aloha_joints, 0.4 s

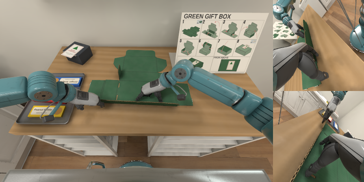R joints 54 33 -63 99 75 -64 -33, 430 -60 12, 1 0 -100, 8 100 0, 72, tips 15 -13 123, 15 105 124, 6 44 74. L joints 75 65 -94 127 65 -47 -16, 378 200 34, 18 18 -97, -21 97 14, 47, tips 15 -5 124, 15 -89 124, 6 -44 74. Torso joints 345. Base. Head 0 54. Camera 127 0 511, 58 0 -81, 0 -100 0
[1.309, 1.137, -1.632, 2.220, 1.141, -0.822, -0.282, 0.49, 0.015, -0.005, 0.124, 0.015, -0.089, 0.124, 0.006, -0.044, 0.074, 0.934, 0.577, -1.102, 1.734, 1.313, -1.109, -0.574, 0.75, 0.015, -0.013, 0.123, 0.015, 0.105, 0.124, 0.006, 0.044, 0.074, 0.345, 0.000, 0.000, 0.000, 0.000, 0.950]

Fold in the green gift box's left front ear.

[1.375, 1.013, -1.637, 2.001, 1.296, -0.812, -0.421, 0.49, 0.015, -0.004, 0.124, 0.015, -0.089, 0.124, 0.006, -0.044, 0.073, 0.924, 0.573, -1.108, 1.715, 1.313, -1.100, -0.590, 0.75, 0.015, -0.011, 0.124, 0.016, 0.109, 0.123, 0.006, 0.044, 0.074, 0.345, 0.000, 0.000, 0.000, 0.001, 0.950]
